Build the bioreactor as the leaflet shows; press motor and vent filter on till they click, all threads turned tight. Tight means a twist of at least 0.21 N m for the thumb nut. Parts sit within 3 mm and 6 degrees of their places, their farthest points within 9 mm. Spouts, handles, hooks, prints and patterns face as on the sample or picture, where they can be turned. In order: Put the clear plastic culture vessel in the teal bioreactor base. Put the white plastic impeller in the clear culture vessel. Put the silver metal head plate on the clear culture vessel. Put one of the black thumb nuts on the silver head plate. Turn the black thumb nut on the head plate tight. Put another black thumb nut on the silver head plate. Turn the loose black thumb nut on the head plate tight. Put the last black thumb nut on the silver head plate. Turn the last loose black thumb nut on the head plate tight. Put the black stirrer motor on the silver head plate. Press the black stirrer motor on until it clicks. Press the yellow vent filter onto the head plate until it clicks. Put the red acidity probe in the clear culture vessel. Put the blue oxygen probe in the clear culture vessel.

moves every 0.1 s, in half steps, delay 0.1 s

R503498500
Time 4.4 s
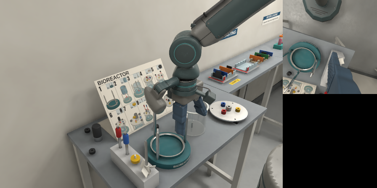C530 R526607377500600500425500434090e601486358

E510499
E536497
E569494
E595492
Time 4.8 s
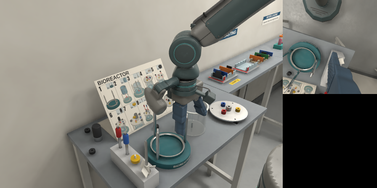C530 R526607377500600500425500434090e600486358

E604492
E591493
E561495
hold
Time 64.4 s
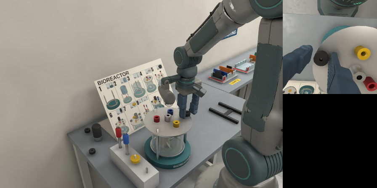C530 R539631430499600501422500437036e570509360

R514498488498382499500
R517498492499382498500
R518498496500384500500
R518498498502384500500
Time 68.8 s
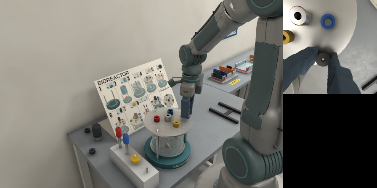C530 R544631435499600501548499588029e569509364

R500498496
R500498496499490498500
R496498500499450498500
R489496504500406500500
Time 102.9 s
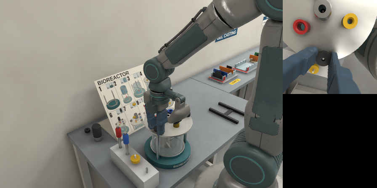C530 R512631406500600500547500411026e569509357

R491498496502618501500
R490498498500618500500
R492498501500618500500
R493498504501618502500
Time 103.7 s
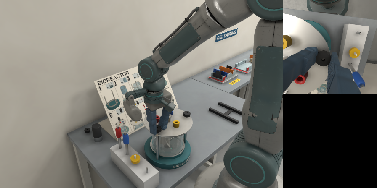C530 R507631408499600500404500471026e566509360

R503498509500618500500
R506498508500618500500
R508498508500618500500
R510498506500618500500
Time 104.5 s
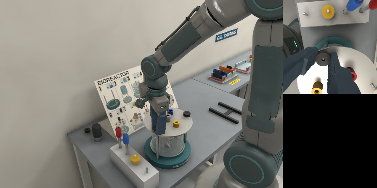C530 R510631412499600501480499598026e566509361

R502498498500526500500
hold
hold
hold
R494496499500450500500
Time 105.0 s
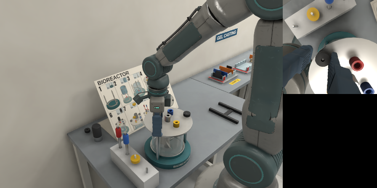C530 R511631412499600501511499599036e566509360

R488496499500400500500
R486496498500382500500
R487498493500382500500
R488498487500382500500
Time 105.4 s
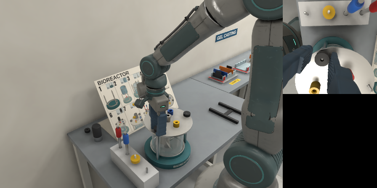C530 R508631412500600501445499584036e565509361

R491498485500382500500
R495498484500384500500
R499498483500384500500
R502498483500382500500
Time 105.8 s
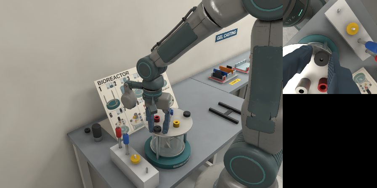C530 R506631410500600501402500521036e565509361

R508498484498382500500
R510498484498382500500
R511498486500384500500
R514498488500384500500
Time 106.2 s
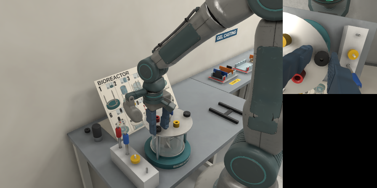C530 R508631406500600500429500429036e567509359

R516498492500382500500
R518498496500382500500
R518498500500382500500
R518498504500382500500
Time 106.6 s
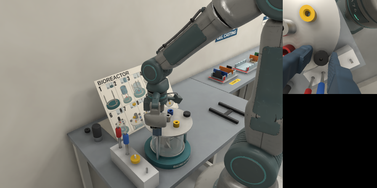C530 R511631405499600501509501400036e570508357

R517498508500384500500
R514498508501384498500
R512498511501382498500
R509498513500382500500
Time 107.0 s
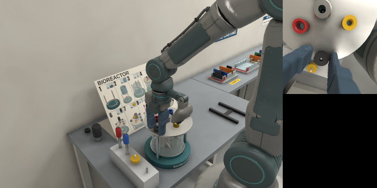C530 R514631406500600500583501444036e570508356

R506498515500382500500
R502498516502382499500
R499498514502390500500
R495498505500432500500
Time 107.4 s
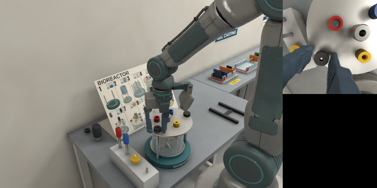C530 R515631410500600500596500528036e569509358

R494498498500476500464
hold
hold
hold
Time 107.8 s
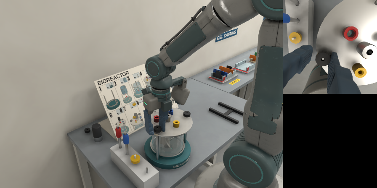C530 R514631410500600500588500547031e568509358

hold
hold
R501498498499508502500
R504498493499550502500
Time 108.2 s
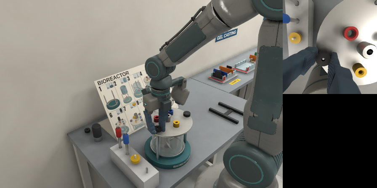C530 R514631410500600500589500546026e568509358

R504498488499594502500
R503498486499614502500
R500498486500616502500
R499498486500616502500
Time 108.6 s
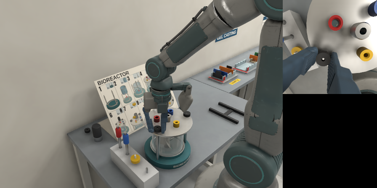C530 R514631409500600500600500491026e569509358

R496498487501618502500
R493498488501618502500
R492498491501618501500
R490498493502618501500
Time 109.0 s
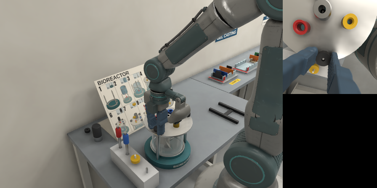C530 R512631406500600500547500412026e569509357

R491498496499618502500
R490498499500618502500
R490498501500618500500
R491498505500618500500
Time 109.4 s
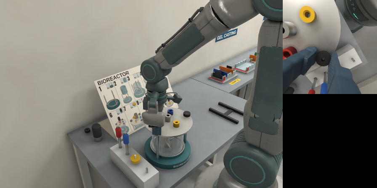C530 R509631406500600500461500408026e568509359

R494498506500618500500
R495498507500618500500
R499498509500618500500
R501498509500618500500
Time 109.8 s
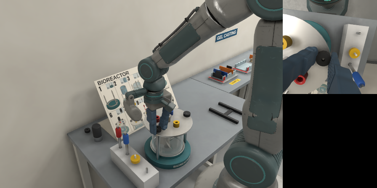C530 R507631408499600500404499472026e566509360

R502498511500618500500
R506498510500618500500
R508498508500618500500
R510498506499618498500
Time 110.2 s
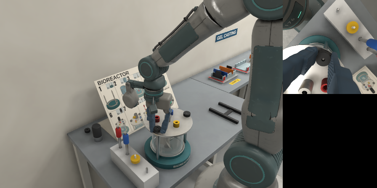C530 R508631411499600500417499556026e565509361

R512498505499618498500
R513498502500618500500
R513498499500610500510
R509498498498568500500
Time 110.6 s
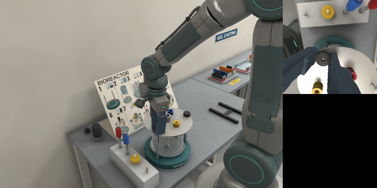C530 R510631412499600501490499600026e566509360

R504498498498524498500
hold
R500498498500492500500
R494496499500450500500
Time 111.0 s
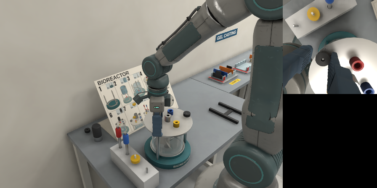C530 R511631412500600500510500599036e566509361

R488496501500406500500
R486498497500386500500
R487498493500382502500
R488496487499382502500
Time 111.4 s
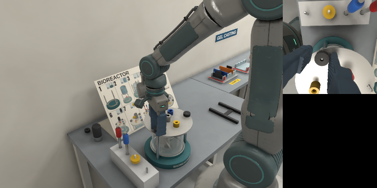C530 R508631412500600500445500584036e565509362

R492496485502382501500
R495498484501384502500
R499498483500384500500
R502498483500382500500
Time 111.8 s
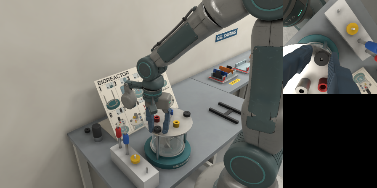C530 R507631410500600501402499521036e565509361

R506498482498382500500
R510498484498382500500
R512498488500384500500
R516498490500384500500
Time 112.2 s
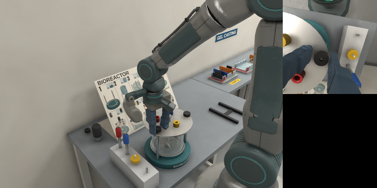C530 R508631406500600500429500429036e567509359

R518498490500382500500
R518498496500382500500
R516498500500382500500
R518498504500382500500
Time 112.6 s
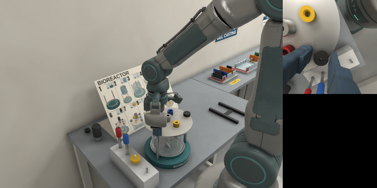C530 R511631405499600500509500400036e570508357

R517498506500384500500
R514498508501384498500
R512498511501382498500
R509498513500382500500
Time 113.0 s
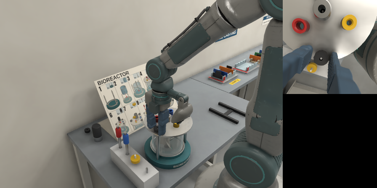C530 R514631407500600500583500444036e570508356

R506498515500382500500
R502498516502382499500
R497498514502390500500
R495498505500432500500
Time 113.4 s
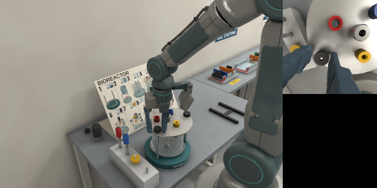C530 R515631410500600500596500528036e569509358

R496498499500476500500
hold
hold
hold
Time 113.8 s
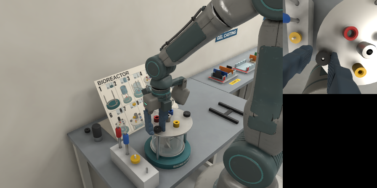C530 R514631410500600500588500547036e568509358

R500498500500500500464
hold
R501498498
hold
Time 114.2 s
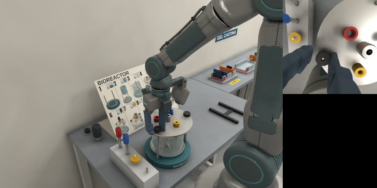C530 R514631411500600500588500547027e568509359

hold
hold
R502498496499508502500
R504498493501550503500
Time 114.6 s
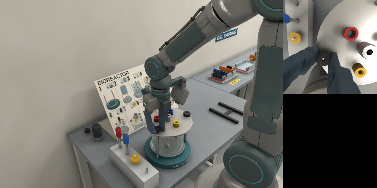C530 R513631410501600500589499547026e568509359

R504498487501594503500
R503498484499614502500
R500498484498616502500
R499498486498616502500
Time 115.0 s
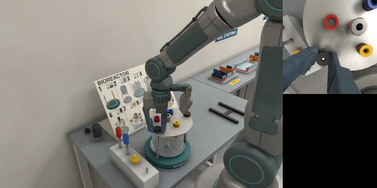C530 R514631408501600501595500469026e569508357

R496498487499618503500
R493498488501618502500
R490498490501618501500
R490498493501618503500
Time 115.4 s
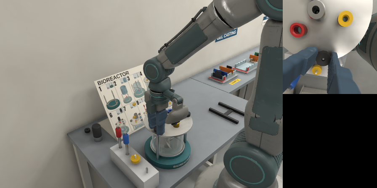C530 R512631406501600500537500407026e569509357

R489498496501618503500
R488498498502618500500
R490498501500618500500
R491498505500618500500
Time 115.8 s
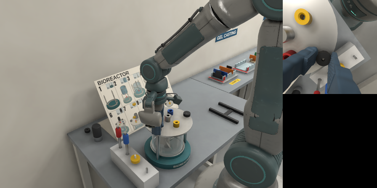C530 R509631406500600500451500413026e568509359

R492498507500618500500
R494498508501618501500
R497498510502618501500
R500498511500618500500
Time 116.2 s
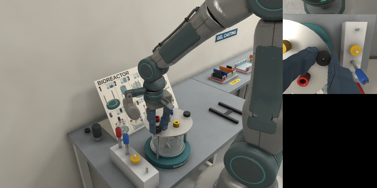C530 R507631408499600500402499482026e566509360

R502498511500618500500
R506498510500618500500
R508498508500618500500
R511498508499618498500
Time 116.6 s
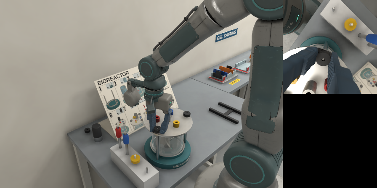C530 R508631411499600500424499565026e565509361

R512498505499618498500
R513498502500618500500
R513498499498610499510
R509498498498568500500
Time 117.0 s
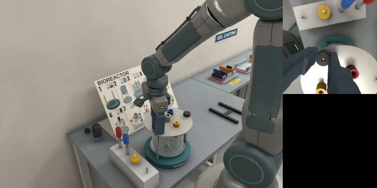C530 R511631412499600501500499600026e566509360

R504498498500524498500
hold
R500498498498492500500
R494498501498450500500
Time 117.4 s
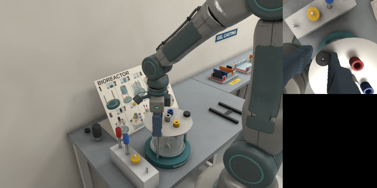C530 R511631412500600500509500600036e566509360

R488496501500406500500
R486498497500386500500
R488498491500382500500
R488498487500382500500
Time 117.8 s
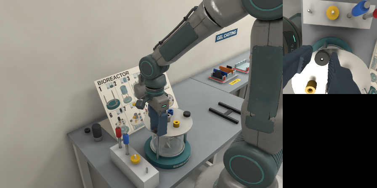C530 R508631412500600500436500577036e565509362

R491496485499382502500
R496498485498382501500
R499498483501382502500
R502498481500384502500
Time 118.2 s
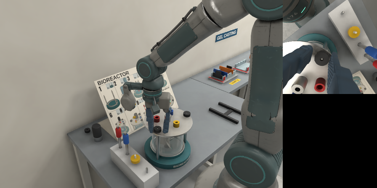C530 R506631409500600501400500499036e565509361

R506498482500384500500
R509498486500382500500
R512498488500382500500
R514498488498384499500
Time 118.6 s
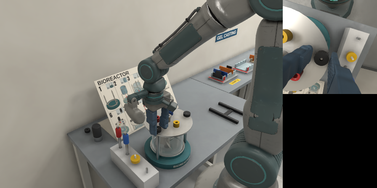C530 R508631406499600501437500422036e568509358

R517498492499384498500
R518498496500382500500
R518498500500382500500
R518498502500382500500
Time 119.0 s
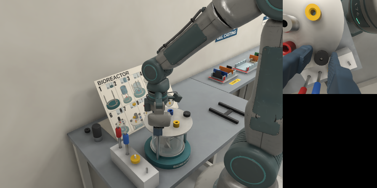C530 R511631405499600500509500400036e569508357

R517498506500382500500
R516498509500382500500
R510498513501384498500
R507498515502384499500
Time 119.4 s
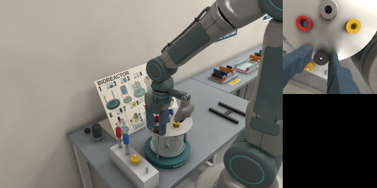C530 R514631407500600500588500453036e570508357

R506498515500382500500
R502498514500382500500
R499498512502390500500
R497498506502432500500
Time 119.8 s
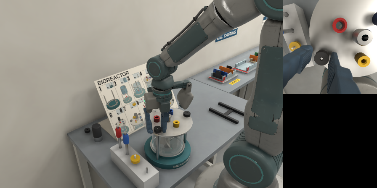C530 R514631410500600500593500537036e569509358

R496498500500476500464
hold
hold
hold
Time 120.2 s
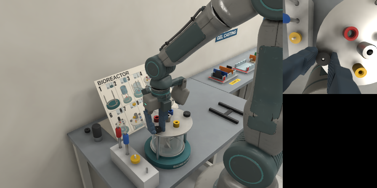C530 R514631410500600500588500547026e568509359

R502498496501508503500
R504498493501546503500
R505498489499588502500
R503498486499608502500
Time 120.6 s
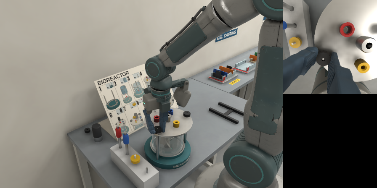C530 R514631410500600501597500525025e569509358

R500498486500612502500
R499498486500612502500
R496498487501612502500
R494498489501612502500
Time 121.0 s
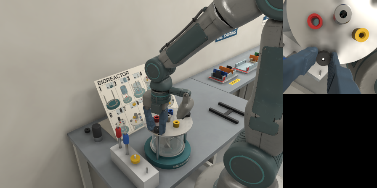C530 R513631407500600500577500436025e570508357

R492498491501612502500
R491498493500612503500
R491498496501612503500
R490498498502612500500
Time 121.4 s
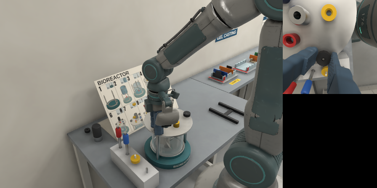C530 R511631406500600500514500401025e569509358

R490498500502612500500
R490498502500612500500
R493498505500612500500
R495498506503612501500
